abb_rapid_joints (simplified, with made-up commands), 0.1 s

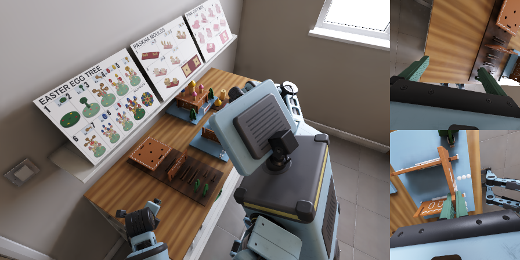R joints 134 70 -91 122 -78 98 -38, 413 -331 990, 0 1 -100, -100 -1 0, 7. L joints 123 78 -73 116 105 -85 46, 463 343 1039, 26 -31 -91, 5 -94 33, 110. Torso joints 379. Base. Camera 154 500 1858, 36 -57 -74, -86 -51 -1
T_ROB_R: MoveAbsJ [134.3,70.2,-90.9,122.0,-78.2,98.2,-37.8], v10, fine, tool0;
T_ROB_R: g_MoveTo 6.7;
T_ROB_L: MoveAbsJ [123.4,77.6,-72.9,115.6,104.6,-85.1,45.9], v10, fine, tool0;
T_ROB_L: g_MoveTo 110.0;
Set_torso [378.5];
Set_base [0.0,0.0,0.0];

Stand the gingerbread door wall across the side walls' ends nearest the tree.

T_ROB_R: MoveAbsJ [132.3,70.3,-91.6,122.7,-80.2,96.8,-37.6], v150, fine, tool0;
T_ROB_R: g_MoveTo 5.4;
